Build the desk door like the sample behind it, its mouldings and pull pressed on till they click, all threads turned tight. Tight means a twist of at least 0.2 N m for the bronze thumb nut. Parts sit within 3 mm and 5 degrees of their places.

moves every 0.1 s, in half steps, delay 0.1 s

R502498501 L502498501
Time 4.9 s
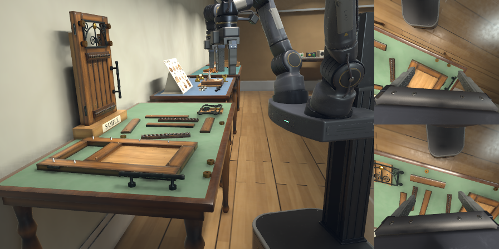C517 R529535579500600500515500401110e590456625 L529529479500600500515500401110e606458476

R502494501 L502494501
R502480501e498482499 L502480501e498482499
R502464501e498464499 L502464501e498464499
R502452501e500454500 L502450501e500454500
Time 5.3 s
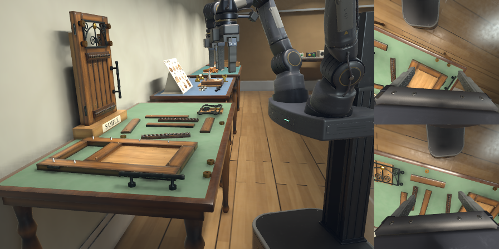C517 R529532579500600500515500401110e590455625 L529526479500600500515500401110e606457476

R504446501e502456501 L504446501e500456500
R502450501e500458500 L502450501e500458500
R502456501e498460499 L502456501e498460501
R502462501e498460499 L502462501e498460501
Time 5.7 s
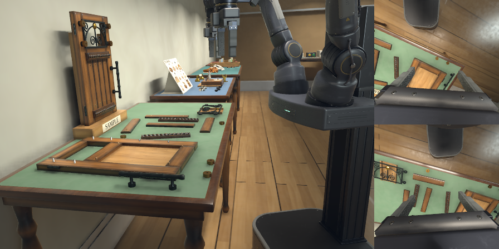C517 R529521579500600500515500401110e590445625 L529516479500600500515500401110e607447476

R502470501e496460499 L502470501e496460499
Re494476498 Le496476499
hold
hold
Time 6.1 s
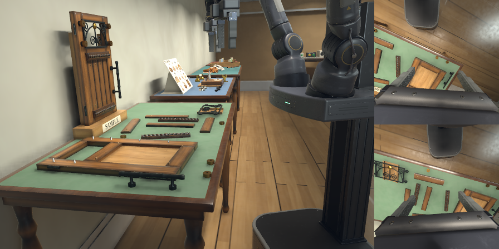C517 R529517579500600500515500401110e590437625 L529511479500600500515500401110e606439476

hold
hold
R500524508500486500460 L520514483
R495552515500470500460 L536534465
